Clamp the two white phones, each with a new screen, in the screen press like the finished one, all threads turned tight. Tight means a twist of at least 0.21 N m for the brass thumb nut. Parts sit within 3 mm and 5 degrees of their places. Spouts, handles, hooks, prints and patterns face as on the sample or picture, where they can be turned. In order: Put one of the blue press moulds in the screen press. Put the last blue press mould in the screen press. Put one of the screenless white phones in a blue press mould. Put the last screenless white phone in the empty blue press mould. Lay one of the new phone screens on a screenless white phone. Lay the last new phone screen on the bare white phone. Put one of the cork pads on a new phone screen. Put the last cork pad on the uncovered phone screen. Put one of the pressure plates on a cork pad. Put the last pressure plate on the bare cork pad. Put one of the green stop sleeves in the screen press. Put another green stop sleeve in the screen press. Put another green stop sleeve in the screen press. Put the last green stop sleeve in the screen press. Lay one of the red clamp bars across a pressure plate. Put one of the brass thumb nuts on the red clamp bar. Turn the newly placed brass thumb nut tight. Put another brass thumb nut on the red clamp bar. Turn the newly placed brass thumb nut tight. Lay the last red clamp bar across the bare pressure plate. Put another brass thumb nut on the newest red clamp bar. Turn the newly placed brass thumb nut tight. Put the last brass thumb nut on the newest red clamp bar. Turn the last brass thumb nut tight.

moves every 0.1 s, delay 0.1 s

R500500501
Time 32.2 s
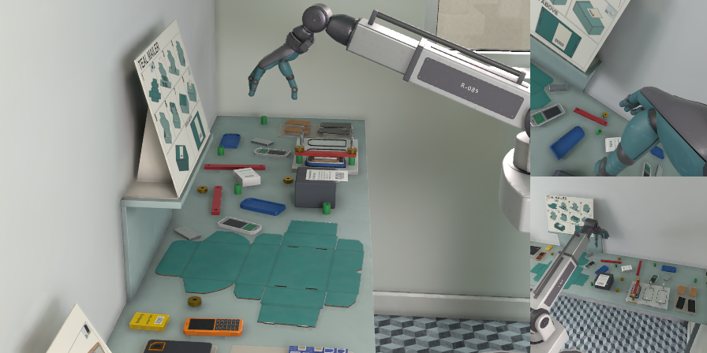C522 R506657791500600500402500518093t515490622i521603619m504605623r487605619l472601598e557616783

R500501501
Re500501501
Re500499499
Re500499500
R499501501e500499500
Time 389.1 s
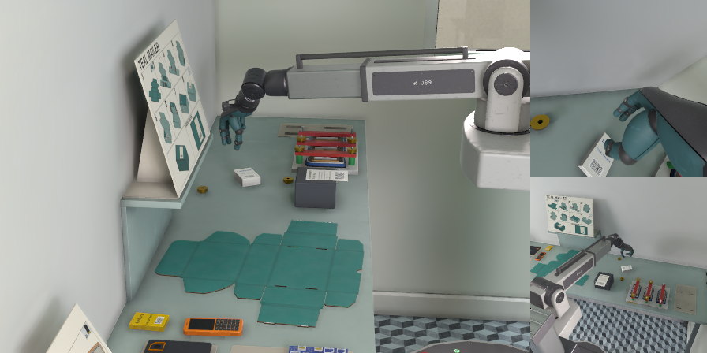C522 R475707833501600500446500584042t515519622i523576623m507576623r491531578l482532570e518654806

R463511462500498501500
R466518465
R473528472
R481532480500499500500
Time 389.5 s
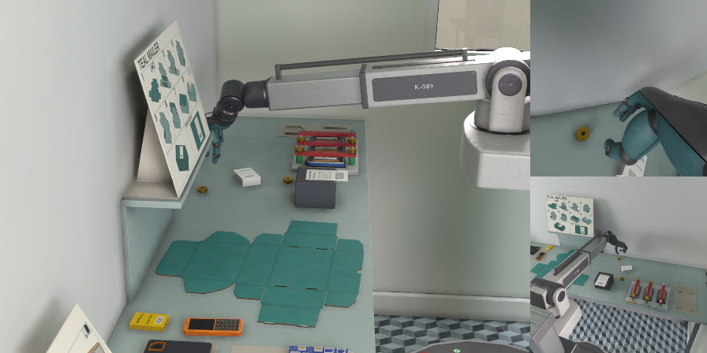C522 R460712818500600500445500583042t515519622i523576623m507576623r491531578l482532570e505658793

R490528490
R496519496499499500500
R499510500
hold
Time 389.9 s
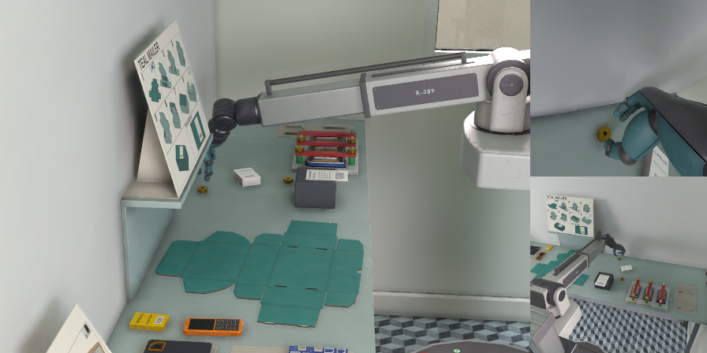C522 R456723813500600500444500583042t515519622i523576623m507576623r491531578l482532570e499668789

hold
hold
R500506500
R500512500
R500517500
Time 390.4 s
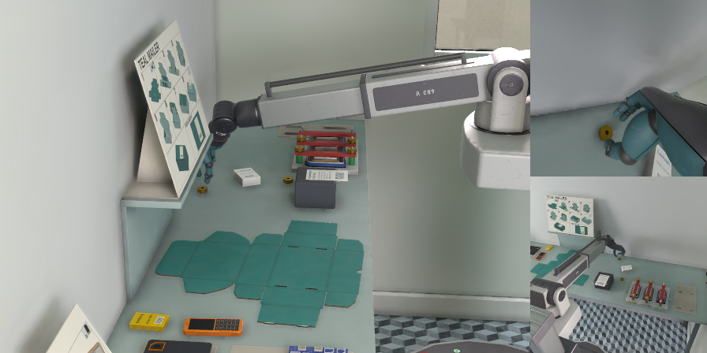C522 R456725813500600500444500583042t515519622i523576623m507576623r491531578l482532570e499669789

R500518500
R500516500500500501500
R500511500
hold
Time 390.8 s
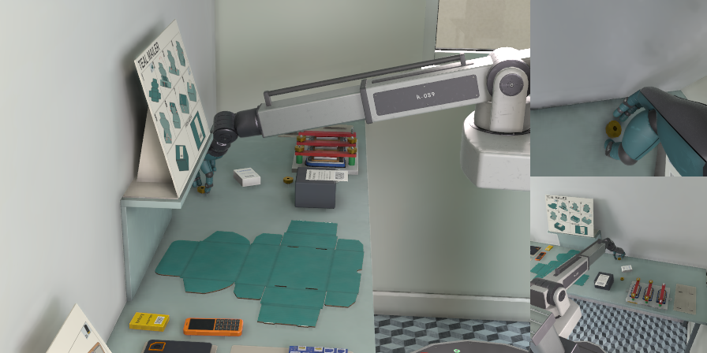C522 R456732813499600500444500583042t515519622i523576623m507576623r491531578l482532570e499676789

R500502501
Rt500501500i500499500m500498500
Rt500504500i500496500m500494500
hold
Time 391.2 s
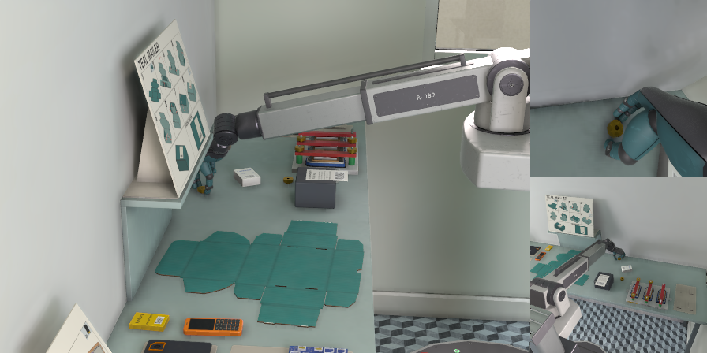C522 R456732813499600500444500583041t515520622i523576623m507576623r491531578l482532570e499677789

Rt500504500i500496500m500494500
Rt500503500i500496500m500494500
Rt500503500i500496500m500494500
Rt500503500i500496500m500494500
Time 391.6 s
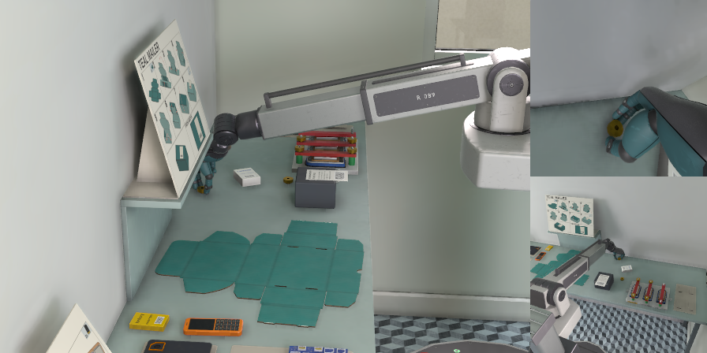C522 R456732813499600500444500583029t515524622i523570623m507567623r491531578l482532570e499677789

Rt500503500i500496500m500494500
Rt500499500i500496500m500499499
Ri500495500m500500499
Ri500495500
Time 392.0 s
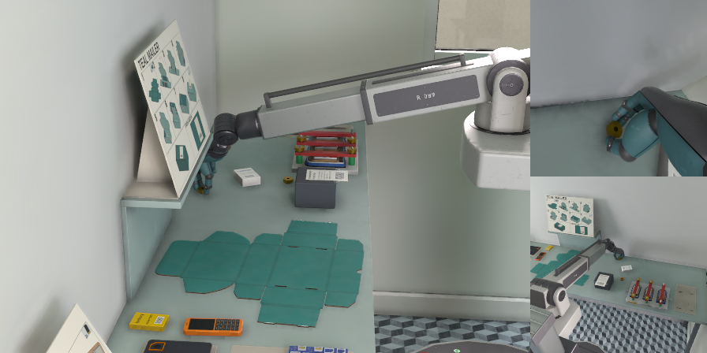C522 R456732813499600500444500583026t515524622i523565623m507565623r491531578l482532570e499677789

Ri500495499
Ri500498500
Rt501507499m500498499r500500499
Rt501511498i500498500m500496499r500499496l501499496
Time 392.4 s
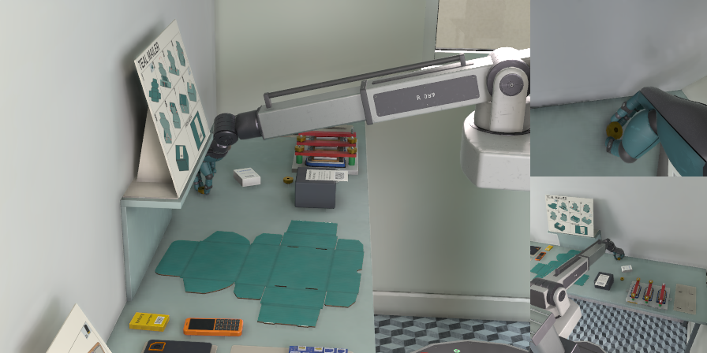C522 R456732813499600500444500583025t515524622i524562623m507565623r491531578l482532570e499677789

Rt501509498i499497499
Rt501509498i499494499m499495499r500499496l502499496
Rt501510498m499494498r500499496l502500496
Rt501511497i499493499r500499496l501500496
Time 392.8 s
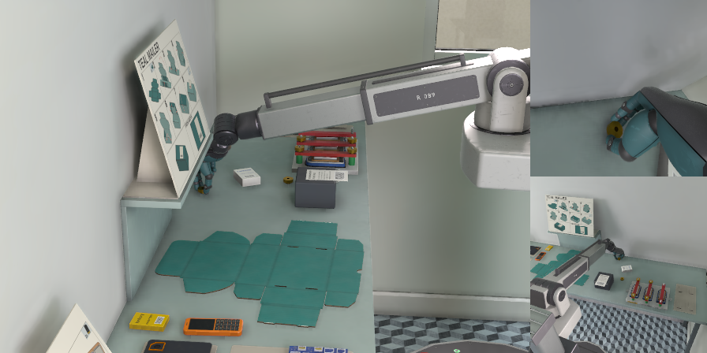C522 R456732813499600500444500583022t515526622i523562623m506564623r492530574l483531565e499677789

Rt501513496i499492498m500492497r500499496l501499496
Rt501514496r500499496l500499496
R500498500t501515496i499492498r500499496l500500496
R500491500r500499496l500500497
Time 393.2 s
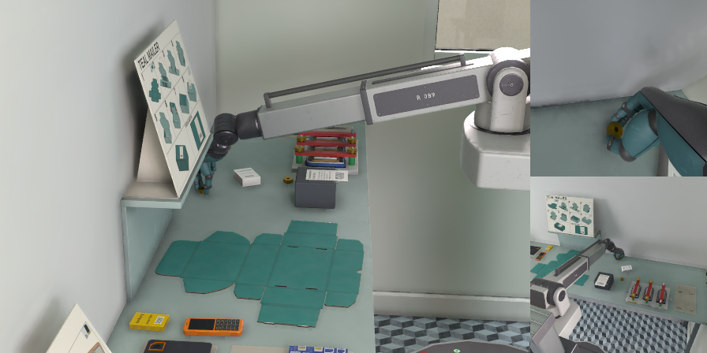C522 R456732813499600500444500583021t515526622i524561623m506563622r492529570l483531560e499677789

R500481501500499500500r500499496l500500497
R502468504500496500500t501516495m499492497r500500496
R505458508500493500500t501517495i499492498m499491497r500500496
R512456517500491500500t501519494i498491498
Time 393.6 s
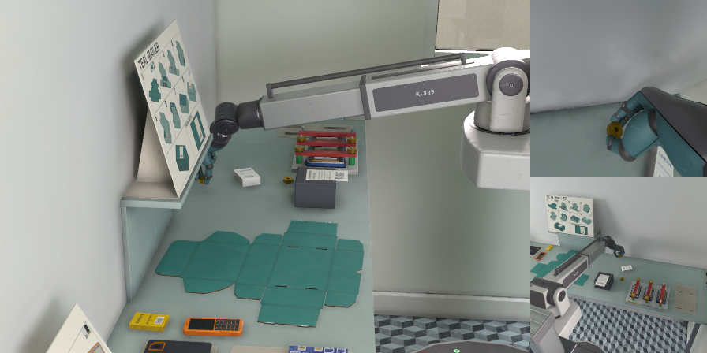C522 R457723814499600500441500580021t515526622i524561623m506563622r492528566l483531557e500670789

R519461527500490500500m500490496r500500497
R526470536500489500500
R530480541500488500500t502519494
R532489543500487500500
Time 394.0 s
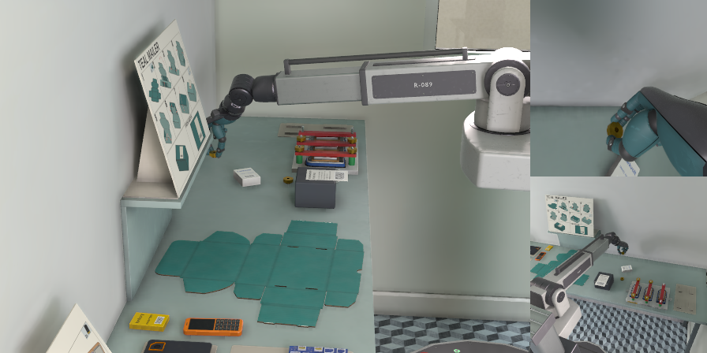C522 R467707828499600500427499569020t514526622i523560622m506563623r492528564l483531556e514655804

R532495545500486500500
R532498545500486499500
R532499545500485499500
R532500545500485500500
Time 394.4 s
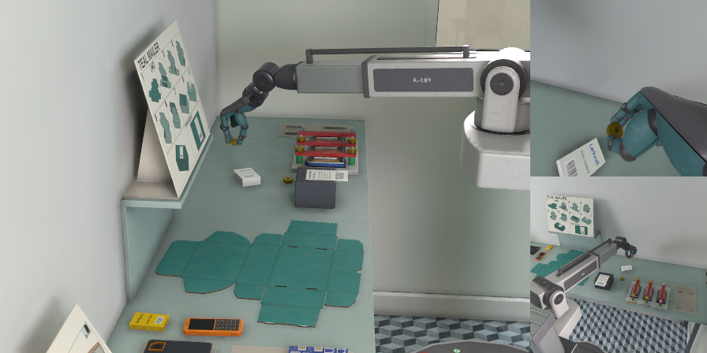C522 R481706846500600500415500552020t514526622i523560622m506563623r492528564l483531556e529653824

R533500545500485500500
R533500544500485500500
R532500544500484500500
R532500545501484500500
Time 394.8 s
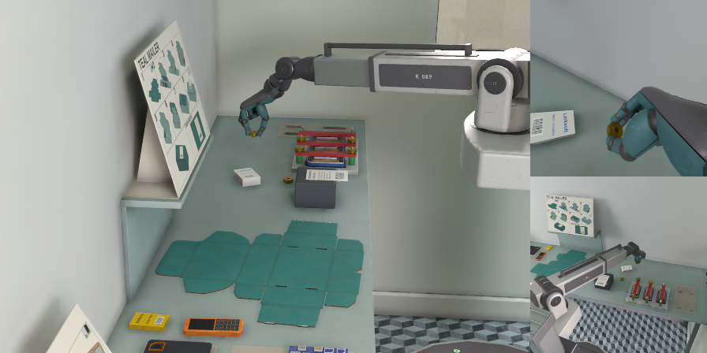C522 R495706864499600500405499533020t514526622i523560622m506563623r492528564l483531556e543654844

R532500545501485499500
R532500544500485499500
R532500544500485499500
R532500545500486500500
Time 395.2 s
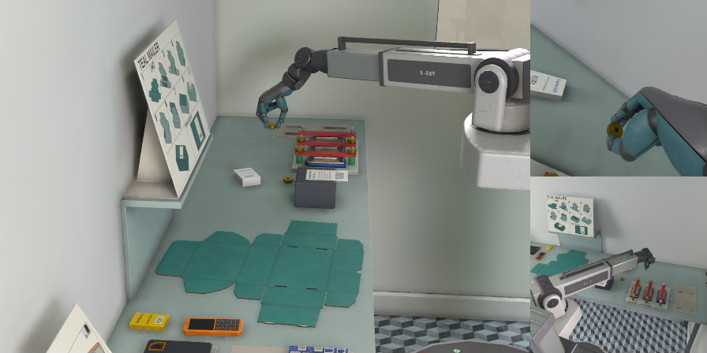C522 R507706880500600500401500514020t514526622i523560622m506563623r492528564l483531556e552654860

R532501545500487500500
R532502544500487499500
R532503543500488499500
R530506541500490500500
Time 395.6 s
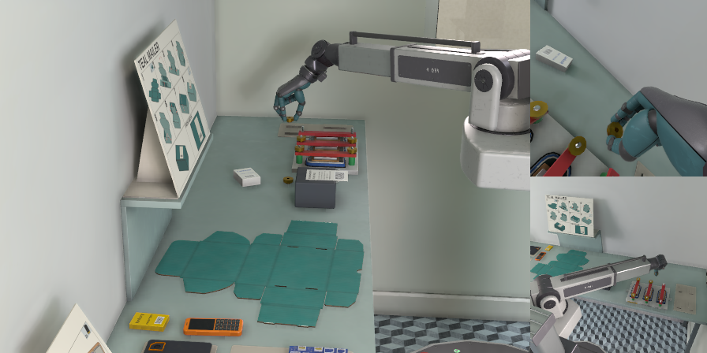C522 R521706899500600500400500495020t514526622i523560622m506563623r492528564l483531556e562654881

R527510537500492500500
R518513525500494499500
R509513513500496499500
R503509505
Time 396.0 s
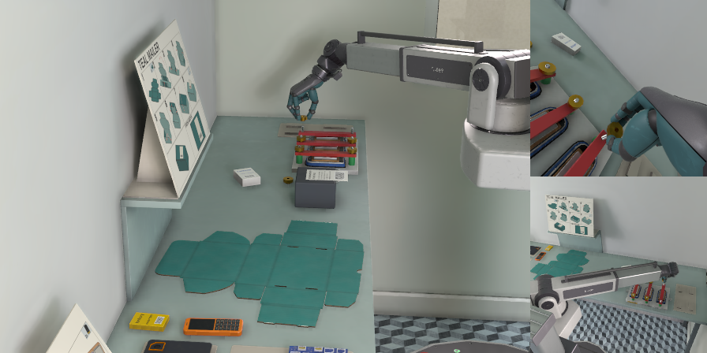C522 R531711912499600500401499484020t514526622i523560622m506563623r492528564l483531556e570657898

hold
hold
hold
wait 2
R498499498
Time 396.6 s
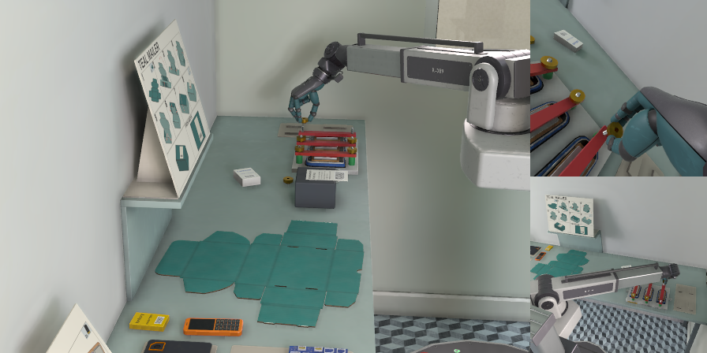C522 R532712913500600500401500483020t514526622i523560622m506563623r492528564l483531556e571659900

hold
hold
hold
R499501499501499500500
R498503499501499501500
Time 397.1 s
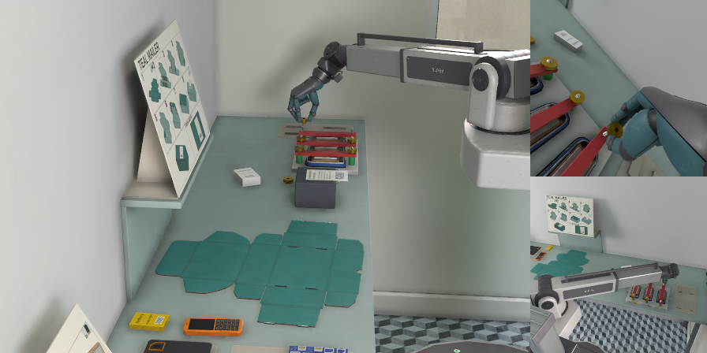C522 R531712912500600500401500483020t514526622i523560622m506563623r492528564l483531556e571659899

R497504498502500501500
R497505499
R498505499
R499506499
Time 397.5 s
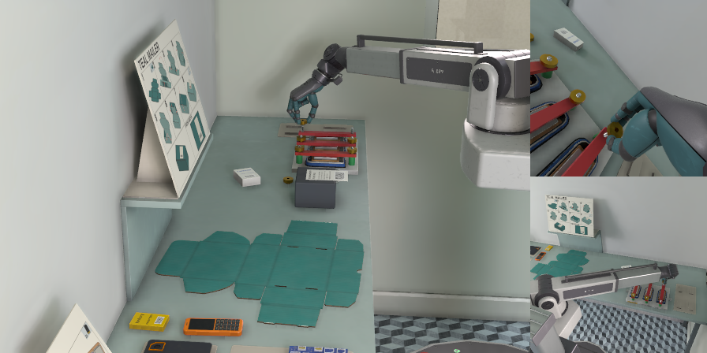C522 R531714912499600502402499482020t514526622i523560622m506563623r492528564l483531556e570661898

R499506499t503519494i499492498
R499500500
R499499500
hold
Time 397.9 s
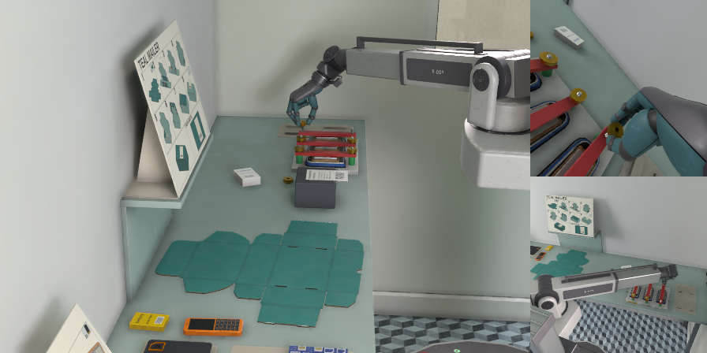C522 R530715912499600502402499482020t515526622i523560622m506563623r492528564l483531556e570661898

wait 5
R500499500
R500501500
R500503500
R499505500
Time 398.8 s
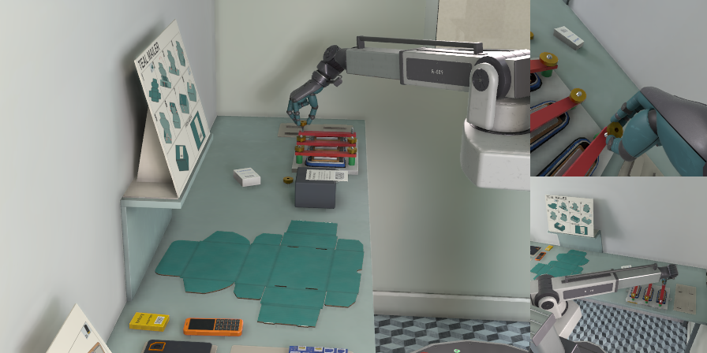C522 R531715912499600502402499482020t515526622i523560622m506563622r492528564l483531556e570662898

R499507500
R499507499
R499506499
R499505500
